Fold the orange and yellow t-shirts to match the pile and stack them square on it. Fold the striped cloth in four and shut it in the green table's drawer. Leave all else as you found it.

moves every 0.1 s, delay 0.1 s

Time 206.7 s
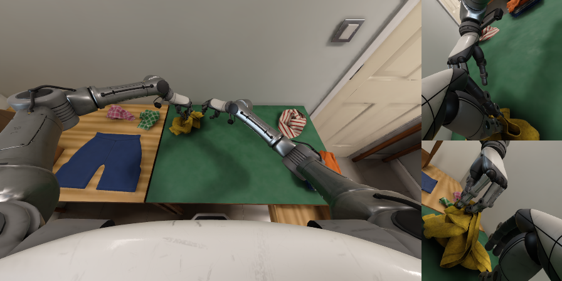C555 R491651399459588522422453541034t514526634i525576636m507576635r489576631e578615305 L459644389500600499402500480000t517459635i526446636m504446636r489449631e384567320 E500556

L490490511501497500500t505460479
L492492509500497500500t505460479
L495495505t505460479
Lt505460479
Lt505460479
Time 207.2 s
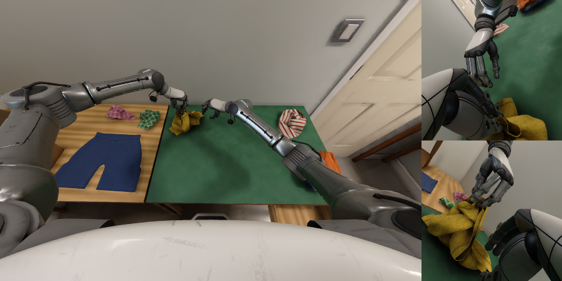C555 R491651399459588522422453541034t514526634i525576636m507576635r489576631e578615305 L455640394501600499403501475000t517459635i526446636m504446636r489449631e384565320 E500556

Lt505460479
Lt505460479
Lt505460479
L501498499t505460479
Lt505460479
Lt505460479
L501499498t505460479
Lt505460479
Lt505460479
Lt505460479
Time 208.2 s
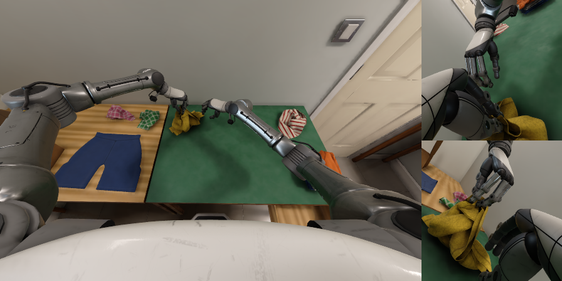C555 R491651399459588522422453541034t514526634i525576636m507576635r489576631e578615305 L455640394501600500403500475000t517459635i526446636m504446636r489449631e384565320 E500556

R500499498500501500500t500499500i500501500m500501500r500501500 Lt505460479
R501499498497503500500t500498500i500502500m500502500r500502500 L501497498t505460479
R501498497495504500500 L501496497t505460479
R501498496493506500500 L502494496501499500500t505460479
R501499495492507501500 L502494496t505460479
R501499495490508501500 L502493496500499500500t505460479
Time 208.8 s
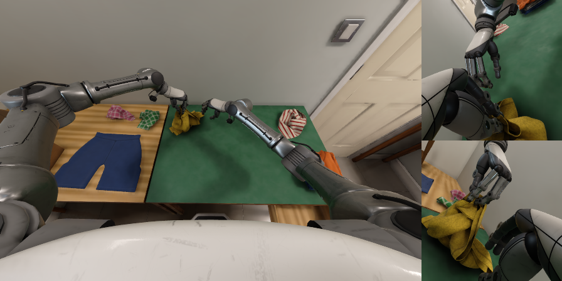C556 R491651399460590519424456549038t514524634i525578636m507578635r489578631e577616304 L455639394501600500403501474000t517459635i526446636m504446636r489449631e383564319 E500556

R502499496490509500500 L502493495500499500500t505460479
R501498496489510500500 L503493495500498500500t505460479
R501499495488510501500 L502493495t505460479
R502499494488510501500 L502492494500499501500t505460479
R502499494488510500500 L502492494500499501500t505460479
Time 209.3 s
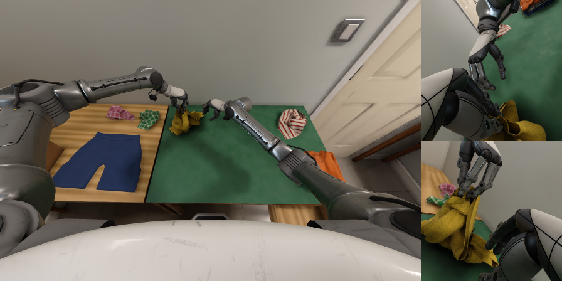C555 R491651396461592508434466568038t514524634i525578636m507578635r489578631e574619302 L456635392501600500404501472000t517459635i526446636m504446636r489449631e381562319 E500556

R502499495488511500500 L503492495500498500500t505460479
R502498495487511500500 L503492495t505460479
R501499495487511500500 L502492495500499500500t505460479e500493501
R501499495487510500500 L502491495500499500500t505460479
R502500495488510501500 L503491495500498500500t505460479
